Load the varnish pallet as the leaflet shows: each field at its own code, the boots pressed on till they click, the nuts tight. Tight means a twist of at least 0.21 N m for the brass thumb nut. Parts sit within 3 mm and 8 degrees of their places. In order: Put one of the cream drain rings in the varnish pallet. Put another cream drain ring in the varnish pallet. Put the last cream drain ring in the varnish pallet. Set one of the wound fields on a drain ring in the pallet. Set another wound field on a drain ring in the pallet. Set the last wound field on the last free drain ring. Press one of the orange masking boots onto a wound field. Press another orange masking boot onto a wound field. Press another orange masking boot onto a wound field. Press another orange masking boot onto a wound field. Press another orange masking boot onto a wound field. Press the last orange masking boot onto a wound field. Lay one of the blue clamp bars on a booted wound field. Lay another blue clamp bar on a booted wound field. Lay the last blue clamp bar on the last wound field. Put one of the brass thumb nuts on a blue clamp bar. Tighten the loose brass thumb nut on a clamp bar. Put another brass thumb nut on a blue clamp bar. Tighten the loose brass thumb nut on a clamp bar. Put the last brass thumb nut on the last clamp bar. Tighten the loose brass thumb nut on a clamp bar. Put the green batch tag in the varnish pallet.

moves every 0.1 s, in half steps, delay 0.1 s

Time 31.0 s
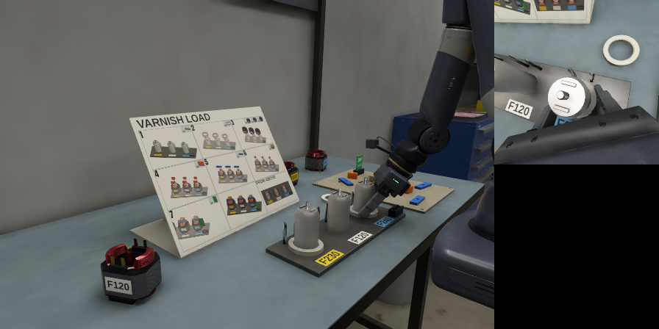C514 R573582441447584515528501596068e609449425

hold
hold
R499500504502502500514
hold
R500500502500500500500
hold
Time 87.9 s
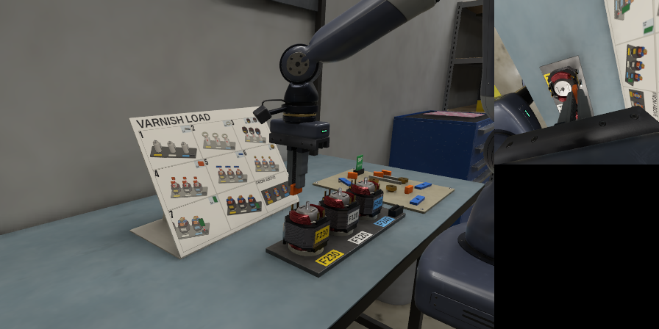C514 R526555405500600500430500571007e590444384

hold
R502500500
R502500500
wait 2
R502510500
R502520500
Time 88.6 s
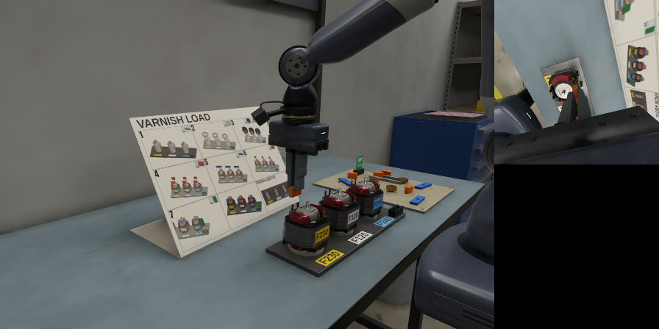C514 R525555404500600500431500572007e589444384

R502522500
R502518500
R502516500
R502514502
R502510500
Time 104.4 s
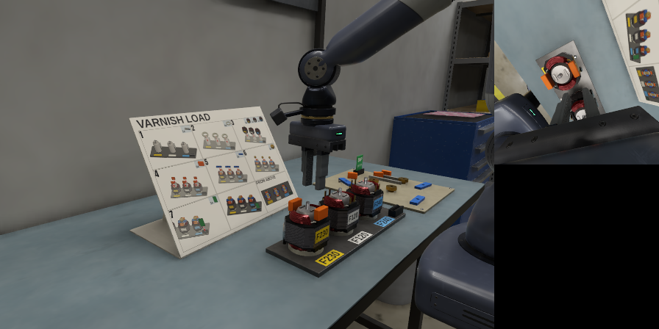C514 R535556412500600500444500583025e595443384

R517516608502524500500
R527516605502524500500
R534518602502524500500
R540518599502524500500
R547518596500524498500
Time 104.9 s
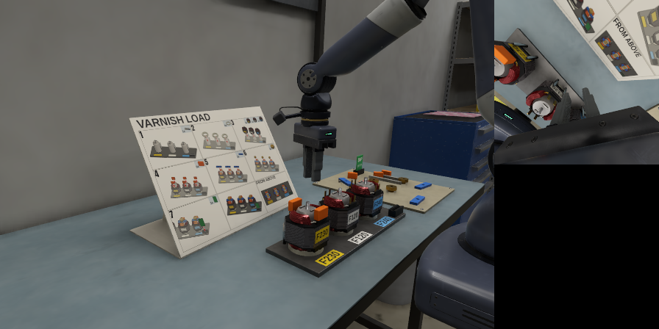C514 R541561441500600500464500593025e590446397

R553516593500524498500
R557516593502526500500
R558516589502524500500
R560518590502524500500
R558518589502522500500
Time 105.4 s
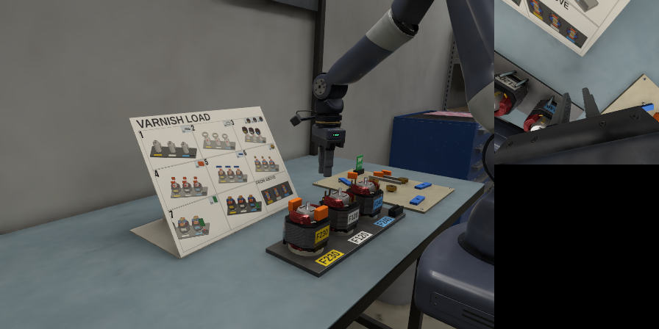C514 R556566466500600499487501599025e591451411

R558516589502522498500
R560516588500524498500
R560516588500524500500
R558516587502524500500
R558516589502524498500
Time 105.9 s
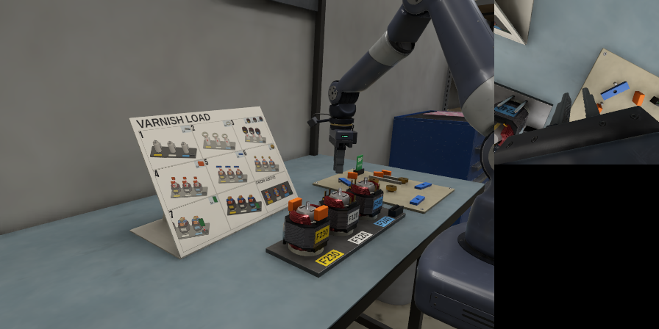C514 R572570491500600499510501600025e595459427

R558516587500522498500
R558516587500522500500
R556514585502524500500
R553514579502522500500
R540510556502516500500
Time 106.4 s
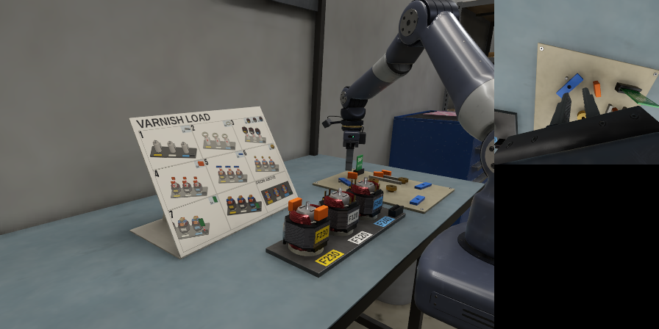C514 R588575515500600499531501595025e601471443

R523506534500508500500
R510500516500504498500
R505500507
hold
hold
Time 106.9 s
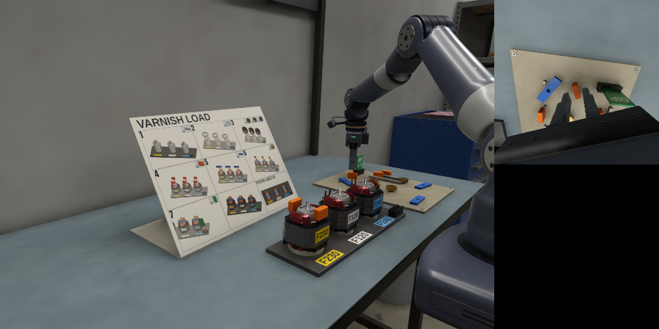C514 R593576523501600499537501593025e604478449

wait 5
R501498496
hold
hold
R500498498
hold
R500500498502502500500
R502508498502504502500
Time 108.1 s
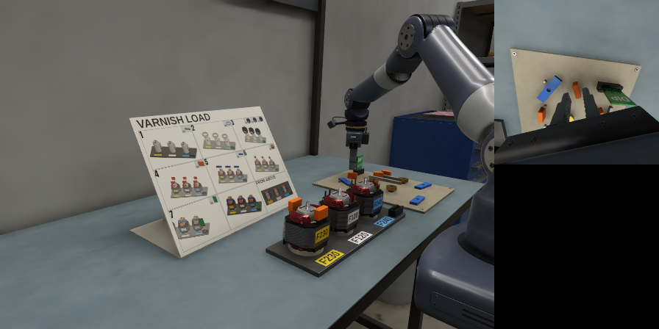C514 R592576522501600499537500593025e604478449

R503518496502506502500
R503522496
R502518498
R502510500
hold
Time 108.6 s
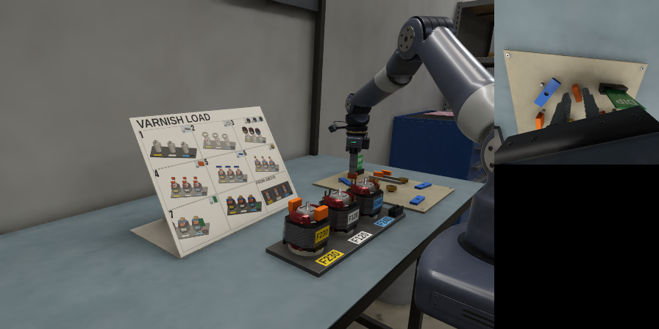C514 R593580522500600500540500592025e604479449

hold
R501498496500500500475
hold
hold
hold
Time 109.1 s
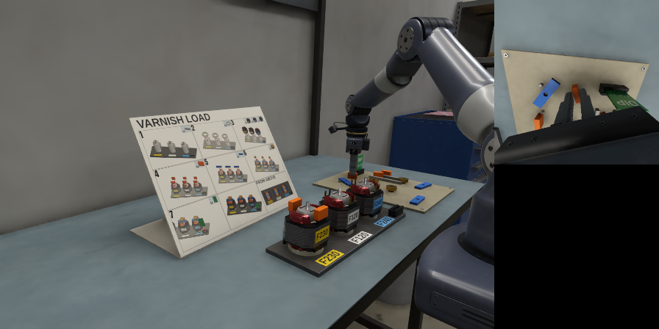C514 R593581522500600500540500592012e604479450

hold
hold
hold
hold
R497480492500496500500
R491462480500492500500
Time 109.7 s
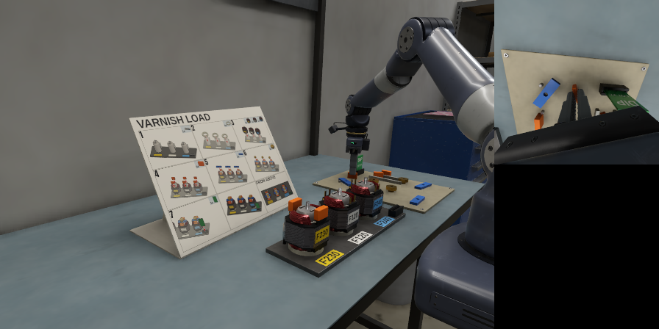C514 R593581522500600500540500592007e604479450

R477454452500482500500
R465458422500472500500
R457462407500468500500
R457468407500468500500
R457472407498468500500
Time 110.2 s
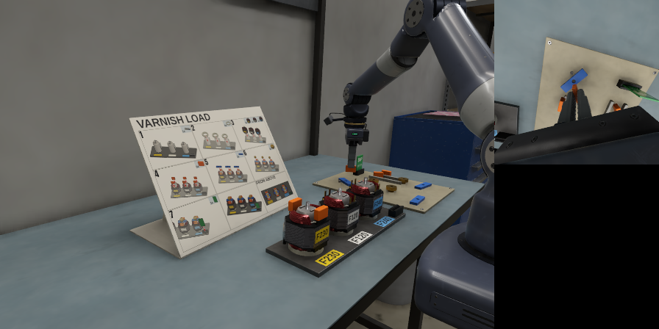C514 R586571507500600501521499598007e601466437

R457474405498468500500
R455476405500468500500
R455476405500468500500
R455474405498470500500
R457474407498470500500
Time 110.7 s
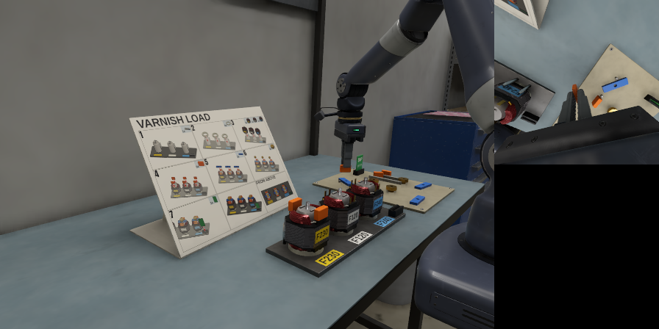C514 R573564481500600501491499600007e598453419

R455476407498468502500
R455476405498468502500
R455476405500470500500
R455476407500470500500
R455476407498468500500
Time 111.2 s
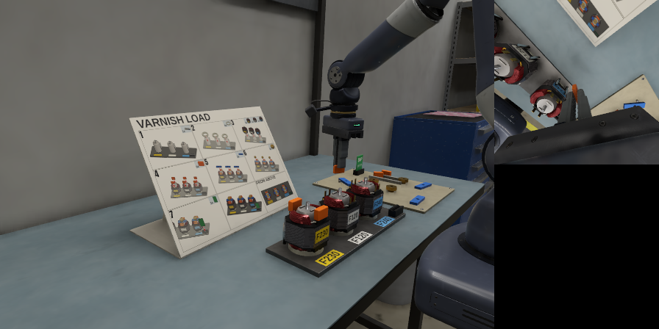C514 R562558458500600501465499594007e598445401

R457480407498468502500
R457486409498468502500
R460492417498470500500
R472502441498478500500
R484508469498486502500
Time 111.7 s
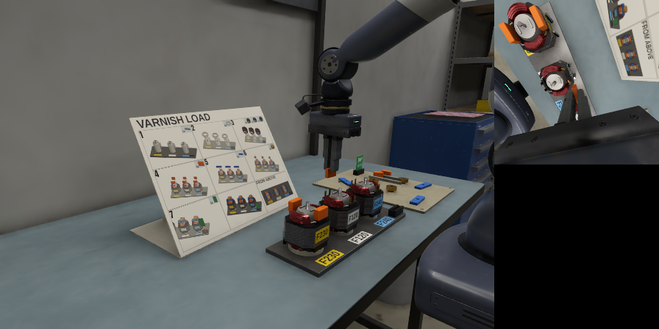C514 R549553430500600501436500577007e600442388

R492508487
R497504495500498500500
R500502498
hold
hold
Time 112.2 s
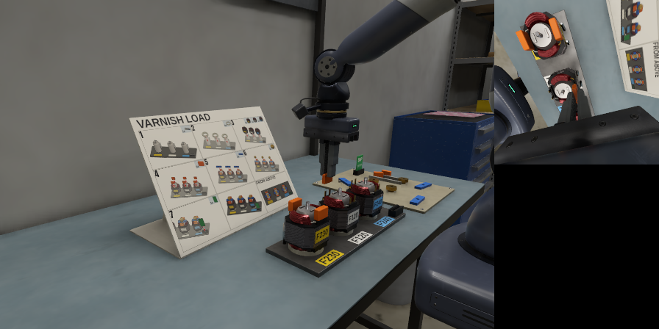C514 R547555426500600500431500572007e599442387

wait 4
R502500502
hold
R502500502
hold
hold
R502510498500498500500
R504520499
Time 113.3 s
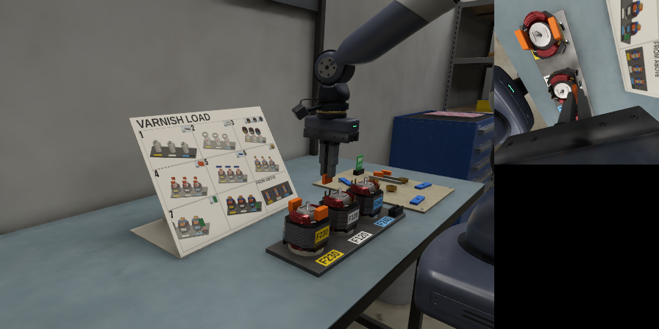C514 R547555426500600500431500572007e599442387

R504522499
R502518500
R502516500
R502512500
R502508500
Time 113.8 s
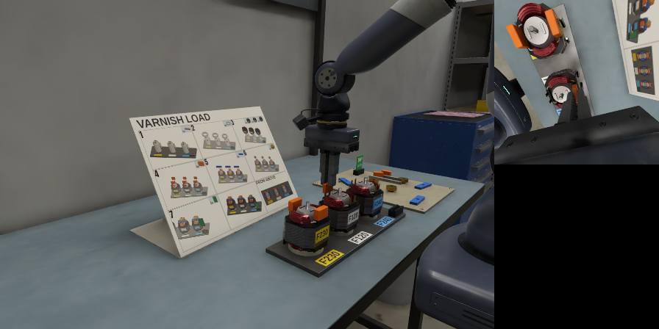C514 R547560426500600500430500572007e596443389

hold
hold
hold
R502510500
R502520500
R502520500
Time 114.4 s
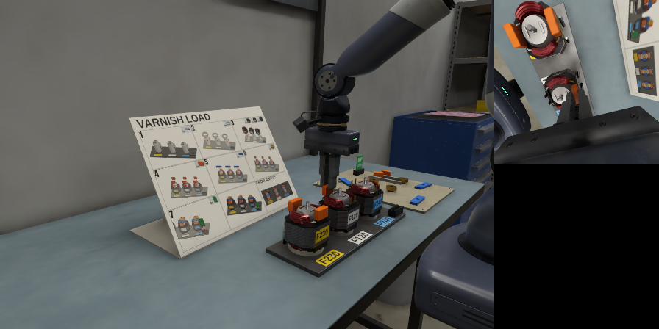C514 R547562426500600500430500572010e595443390

R502524500
hold
hold
R502510500
R502498500
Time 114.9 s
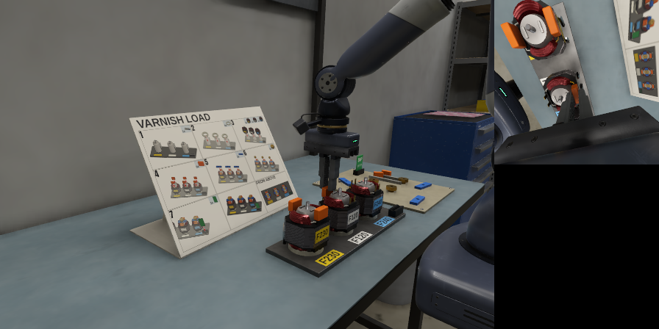C514 R547562426500600500430499572011e595443390

R502494500
hold
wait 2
R502498500500500500510
R502498500500500500508
hold
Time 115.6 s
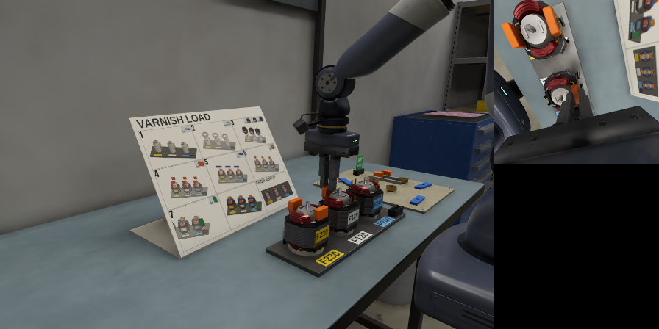C514 R547562426500600500430499572014e595443390

hold
R502496500
R502478502
R507458507500504500500
R525454534500514500500
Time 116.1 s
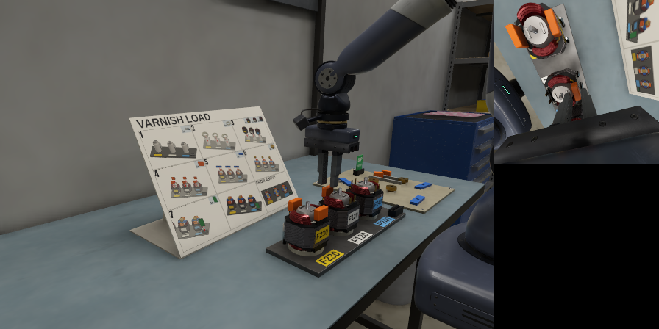C514 R547559426500600500431500572019e597443389

R547464565500524500506
R559484583500528500500
R562504588500526500500
R562516588500524500500
R562522588500524498500
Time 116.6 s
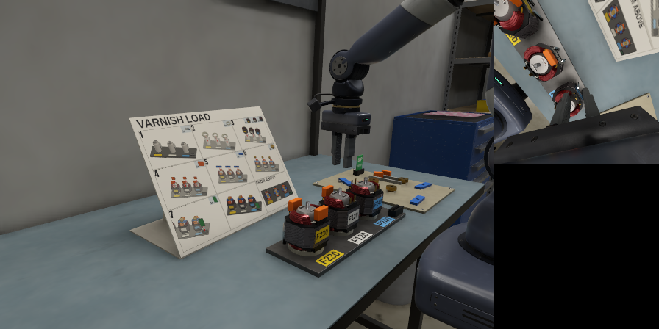C514 R561554445499600500448500585025e602442392

R562526590500524498500
R560526588502524500500
R562526588502524500500
R564526588500524498500
R562526590500524498500
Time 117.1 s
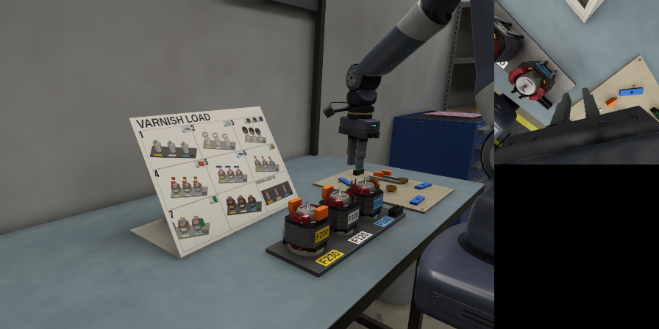C514 R577560469499600500469500595025e602447407

R562524588502524498500
R560524586502522498500
R560526588500522500500
R562526588500524500500
R562526586502524498500
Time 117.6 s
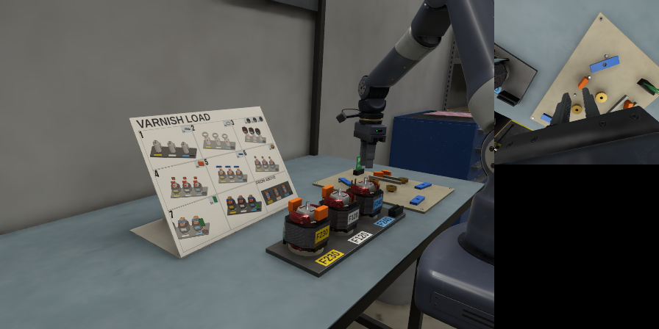C514 R594567493499600499491501600025e606456426

R562524588502524498500
R560524588502524500500
R559524583500522500500
R554522577500520498500
R540516556502516498500
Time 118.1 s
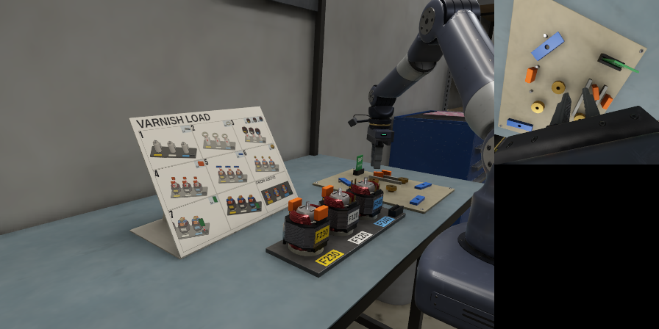C514 R609573515499600499511501599025e612470443

R524508532502510500500
R512502516
R503500507502502500500
R502500502
hold
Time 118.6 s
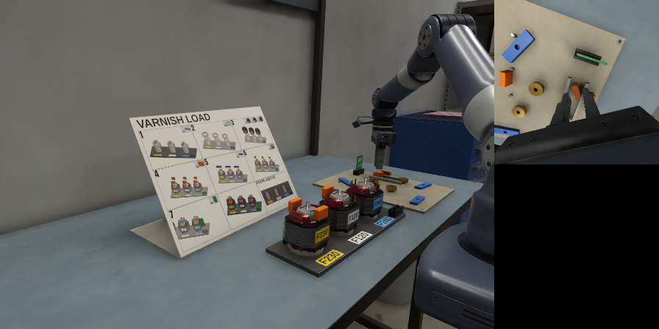C514 R615576524499600500520500598025e615478449

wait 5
R499498496
hold
hold
hold
R501508496500504498500
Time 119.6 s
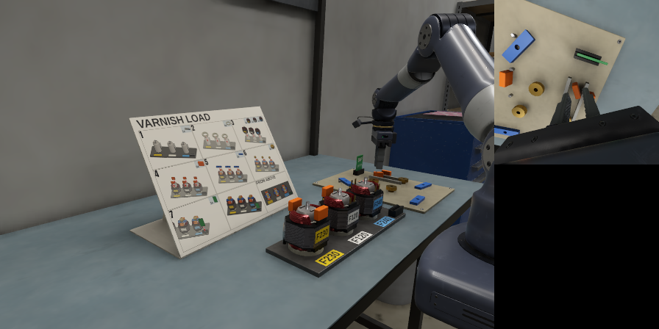C514 R615576524500600500520500598025e615478449

R503518494498506498500
R501522494
R501518496500502500500
R500510498
hold
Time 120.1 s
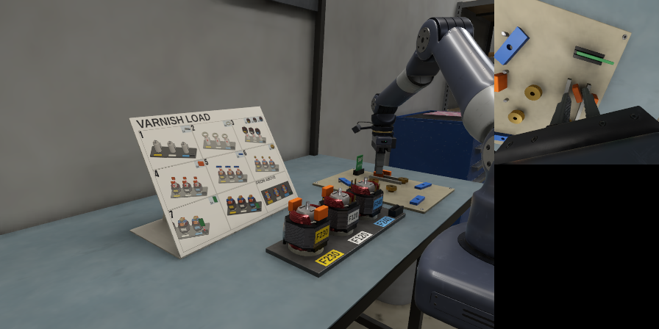C514 R616581523501600499523501597025e615479450

hold
R500498498500500500475
hold
hold
hold
hold
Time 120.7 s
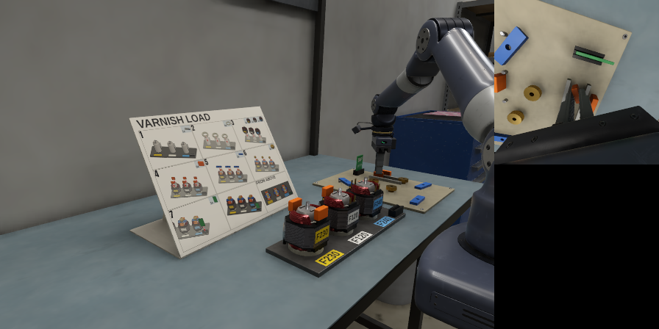C514 R616581524501600499523501597012e615480451

R500500498
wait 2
R499480496500498500500
R494460487500494500500
R479444461502486500500
R467444435502480500500
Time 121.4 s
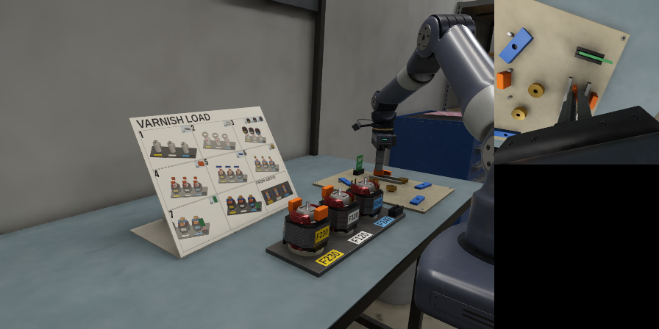C514 R615577522501600499521501598007e615477449

R458450417500478500500
R454462412498478500500
R454470410498478500500
R453474406500478500500
R453478408500478502500
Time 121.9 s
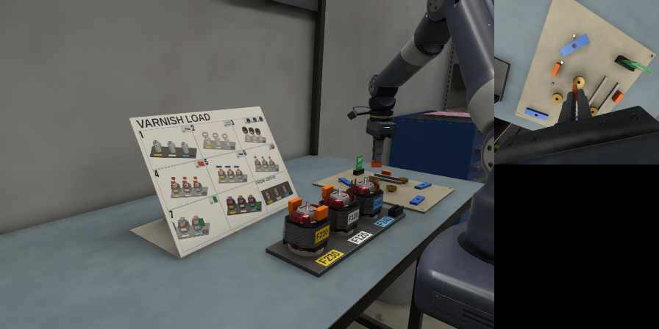C514 R604565501501600500501500600007e610459431

R453478408498478502500
R453478408498478500500
R452480410500478500500
R453480408500478502500
R454478410498478502500
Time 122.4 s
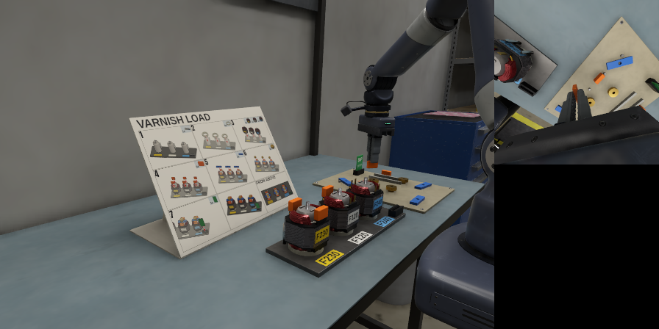C514 R591559476501600501480499598007e606448411

R452478410498478500500
R453480408500478500500
R453480408500478502500
R452478410498480502500
R452478410498480500500
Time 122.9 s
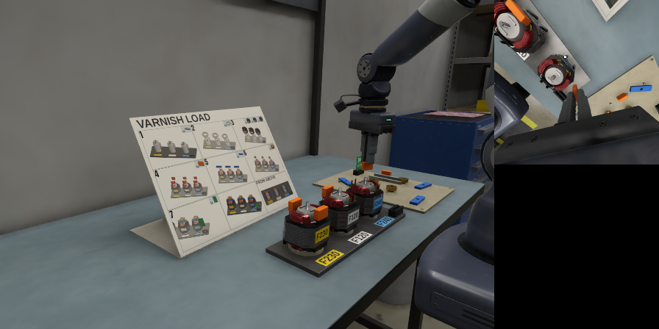C514 R578554451500600501459499591007e607442392

R451480408498478500500
R452484410498476502500
R451490408498476502500
R454504414498476502500
R459518423498478502500
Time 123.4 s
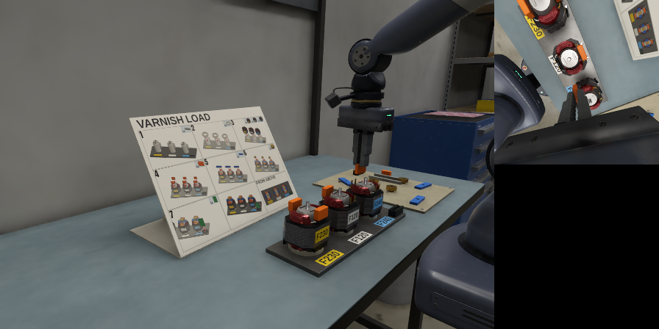C514 R564549426500600501441499581007e613440378

R471524449500484502500
R487524478500490500500
R495518495498496500500
R498510500
hold
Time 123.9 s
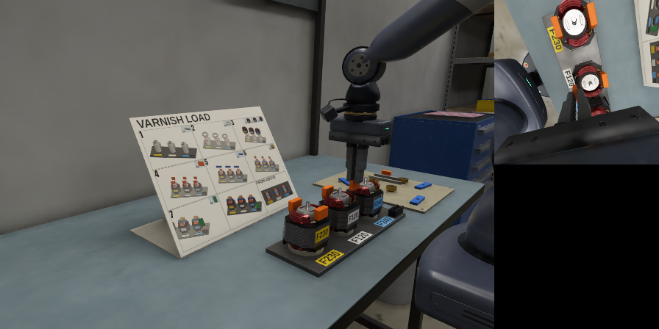C514 R558555414500600501430500572007e611440379

R500500500
R500500500
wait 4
R502500502
hold
hold
hold
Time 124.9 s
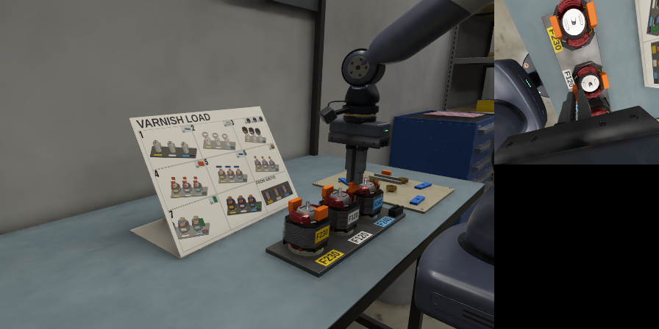C514 R558555414500600500431500572007e610440379

R502508500
R502518502
R500520502
R500518500
R502514500
R502512500
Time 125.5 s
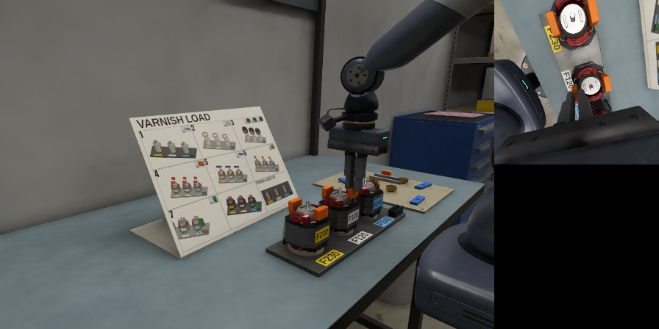C514 R558559414500600500431500572009e607440381

R502508500
hold
hold
R502510500
R502520500
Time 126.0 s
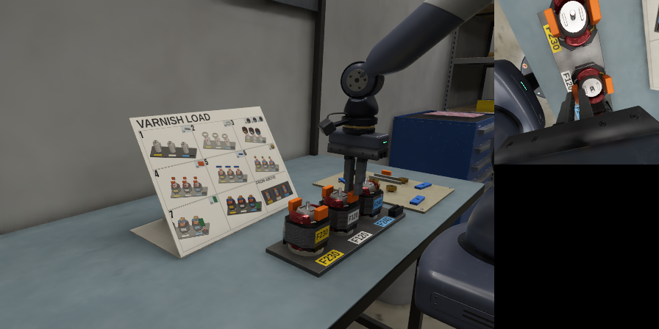C514 R558561414500600500431500572011e606441382

R502522502
R502526502
R502528502500500500500
hold
hold
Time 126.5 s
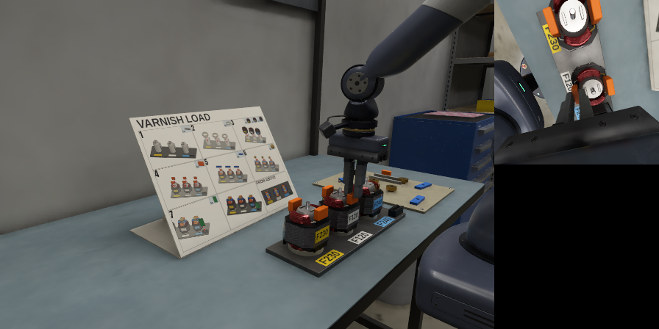C514 R558562414499600500431499572011e604441383

R502510500
R502498500
R502496500
hold
R502494500
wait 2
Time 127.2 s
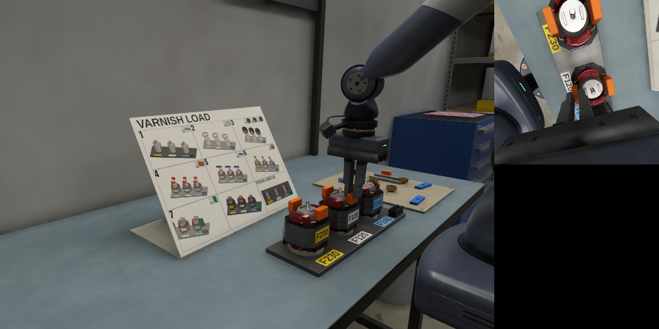C514 R558562414499600500431499572011e605441382

R502496500
R502498500500500500510
R502500500500500500508
hold
hold
R502496502
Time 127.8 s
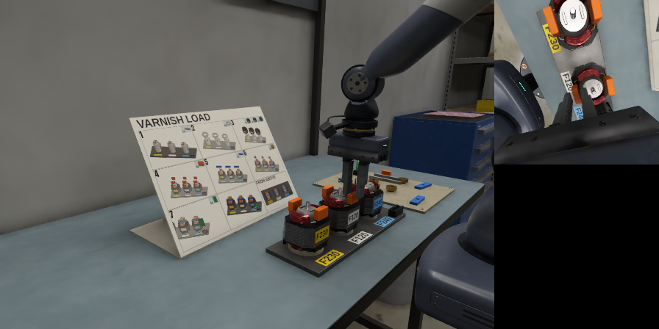C514 R558562414499600500431499572019e605441383

R502480502500498500500
R505464507500494500500
R514464528500480500500
R523474552500470500506
R527486565500464500500
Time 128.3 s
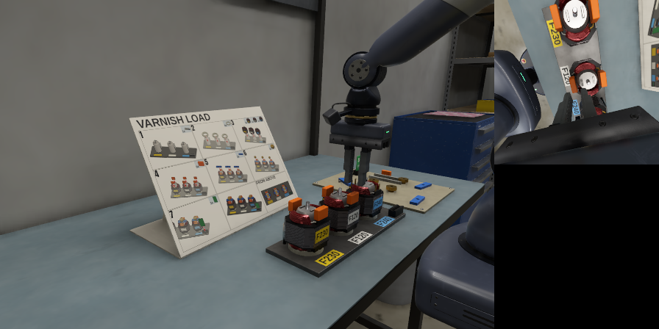C514 R560556419499600500423499564019e609440380

R530496569500464500500
R532502571500464500500
R532502573500464498500
R532504573502464498500
R531504575502464500500
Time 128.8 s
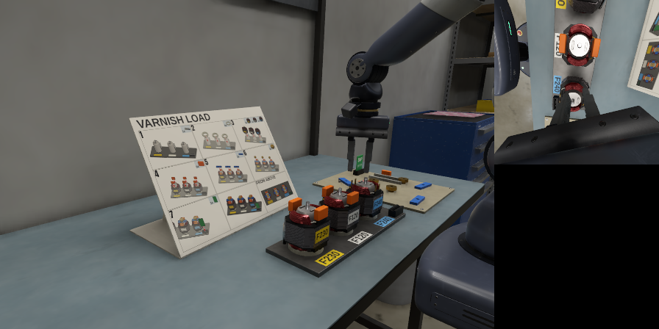C514 R568555438499600499406500535025e607441386

R531504575502462500500
R534506574502462498500
R534506574500464498500
R532504573500464500500
R531504575502464500500
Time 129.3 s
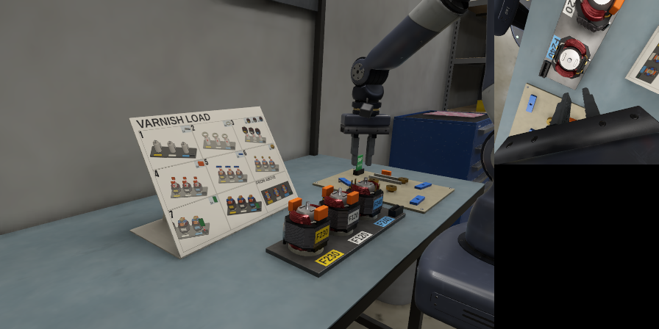C514 R577556458499600499400499500025e605443398

R532504573502464500500
R532506573502462498500
R532506571502464498500
R530510569500464500500
R529516567500464500500
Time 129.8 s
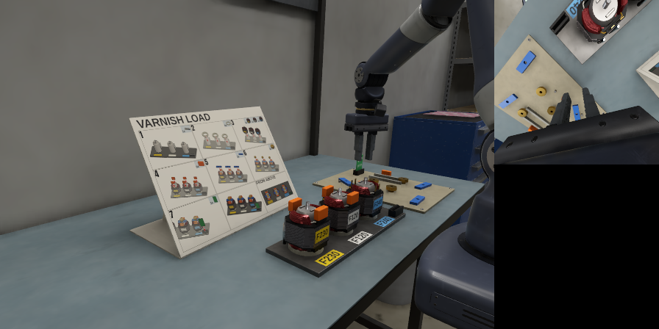C514 R585558479500600500406500466025e604448412

R526528560502464500500
R522536554502464500500
R520550545502464500500
R515562535502468498500
R510552518502478498500
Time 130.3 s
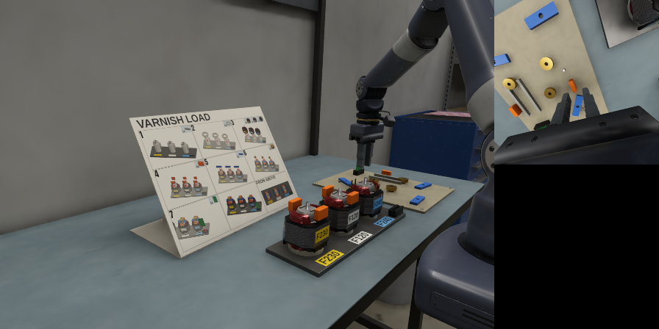C514 R592569494499600500423499436025e605457427

R503534505500486500500
R500518500
R500508500500498500500
R500502498
R500500498
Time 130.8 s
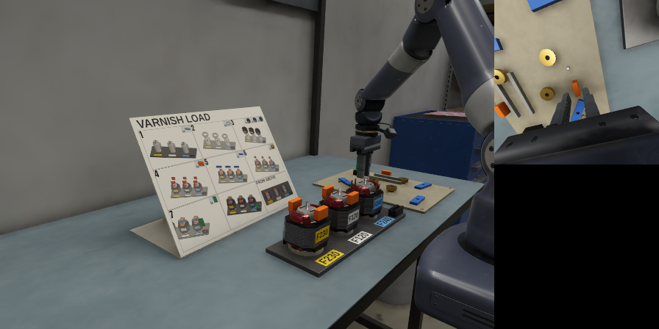C514 R592576495500600499430500429025e604461433

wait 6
R501498496
hold
hold
hold
R502510498
R505522497502502500500
